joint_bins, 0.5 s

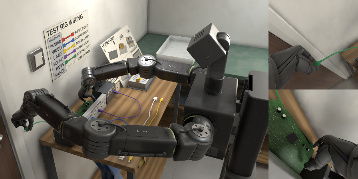R joints 93 9 -109 41 79 -71 28, 689 -159 43, -27 -36 -89, 96 0 -29, 38, tips 12 5 105, 13 74 105, 5 37 62, -8 33 55, -18 33 50. L joints 104 36 -102 58 87 -57 28, 717 269 177, 3 -3 -100, -100 -2 -3, 3, tips 13 -27 105, 14 -47 106, 6 -38 52, -9 -36 47, -18 -35 43. Torso joints 633. Base. Camera 36 862 851, 30 -79 -53, -93 -36 1

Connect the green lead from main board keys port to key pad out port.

125 131 127 136 124 131 135 120 128 128 128 128 128 128 128 128 128 128 128 128 128 128 128 128 128 128 128 128 128 128 0 128 128 128 128 128 128 128 128 128 128 128 128 128 128 128 128 128 128 128
